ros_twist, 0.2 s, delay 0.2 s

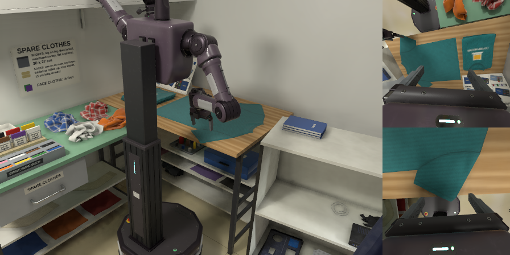R 255 -103 892, 26 0 -97, 3 -100 0, 110. L 381 380 1322, 6 -13 -99, 26 96 -11, 110. Base. Camera -1060 -1059 1661, 71 56 -43, 63 -78 2

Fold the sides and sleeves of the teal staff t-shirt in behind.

right_twist: {linear: {x: 0.003, y: 0.069, z: 0.000}, angular: {x: 0.00, y: 0.00, z: 0.00}}
right_gripper: {position: 0.110}
left_twist: {linear: {x: 0.000, y: 0.000, z: 0.000}, angular: {x: 0.00, y: 0.00, z: 0.00}}
left_gripper: {position: 0.110}
cmd_vel: {linear: {x: -0.005, y: -0.071}, angular: {z: 0.00}}
